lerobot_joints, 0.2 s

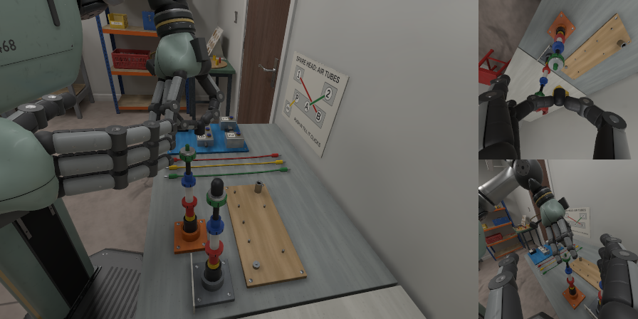R joints -17 40 40 138 -67 36 157, 368 -189 372, 30 95 -7, 94 -30 -12, 126, tips 0 -75 145, 23 74 147, 0 74 147, -23 74 147. L joints 116 15 -94 121 -70 2 74, 444 -60 315, 29 -25 -92, 58 82 -4, 13, tips 0 17 129, 23 -81 144, 0 -13 130, -23 -78 145. Torso joints 775. Base. Camera 531 -424 503, -3 83 -56, 99 9 9
{"right_j1.pos": -16.9, "right_j2.pos": 40.0, "right_j3.pos": 40.3, "right_j4.pos": 138.4, "right_j5.pos": -67.0, "right_j6.pos": 36.1, "right_j7.pos": 157.4, "right_grip.pos": 100, "right_thumb_x.pos": 0.0, "right_thumb_y.pos": -75.3, "right_thumb_z.pos": 145.1, "right_index_x.pos": 23.0, "right_index_y.pos": 73.6, "right_index_z.pos": 146.7, "right_middle_x.pos": 0.0, "right_middle_y.pos": 73.6, "right_middle_z.pos": 146.7, "right_ring_x.pos": -23.0, "right_ring_y.pos": 73.6, "right_ring_z.pos": 146.7, "left_j1.pos": 116.2, "left_j2.pos": 15.4, "left_j3.pos": -94.5, "left_j4.pos": 120.8, "left_j5.pos": -70.1, "left_j6.pos": 2.0, "left_j7.pos": 73.7, "left_grip.pos": 10, "left_thumb_x.pos": 0.0, "left_thumb_y.pos": 17.1, "left_thumb_z.pos": 129.2, "left_index_x.pos": 23.0, "left_index_y.pos": -81.5, "left_index_z.pos": 143.9, "left_middle_x.pos": 0.0, "left_middle_y.pos": -13.1, "left_middle_z.pos": 130.2, "left_ring_x.pos": -23.0, "left_ring_y.pos": -78.1, "left_ring_z.pos": 145.3, "t1.pos": 775.0, "forward.pos": 0.0, "left.pos": 0.0, "turn_left.pos": 0.0}

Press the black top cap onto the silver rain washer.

{"right_j1.pos": -16.8, "right_j2.pos": 40.0, "right_j3.pos": 40.3, "right_j4.pos": 138.4, "right_j5.pos": -67.0, "right_j6.pos": 36.1, "right_j7.pos": 157.4, "right_grip.pos": 100, "right_thumb_x.pos": 0.0, "right_thumb_y.pos": -75.3, "right_thumb_z.pos": 145.1, "right_index_x.pos": 23.0, "right_index_y.pos": 73.6, "right_index_z.pos": 146.8, "right_middle_x.pos": 0.0, "right_middle_y.pos": 73.6, "right_middle_z.pos": 146.8, "right_ring_x.pos": -23.0, "right_ring_y.pos": 73.6, "right_ring_z.pos": 146.8, "left_j1.pos": 114.8, "left_j2.pos": 15.9, "left_j3.pos": -94.5, "left_j4.pos": 124.8, "left_j5.pos": -69.4, "left_j6.pos": 0.3, "left_j7.pos": 74.5, "left_grip.pos": 0, "left_thumb_x.pos": 0.0, "left_thumb_y.pos": -0.1, "left_thumb_z.pos": 117.4, "left_index_x.pos": 23.0, "left_index_y.pos": -81.1, "left_index_z.pos": 144.1, "left_middle_x.pos": 0.0, "left_middle_y.pos": 13.2, "left_middle_z.pos": 110.7, "left_ring_x.pos": -23.0, "left_ring_y.pos": -78.0, "left_ring_z.pos": 145.4, "t1.pos": 775.0, "forward.pos": 0.0, "left.pos": 0.0, "turn_left.pos": 0.0}
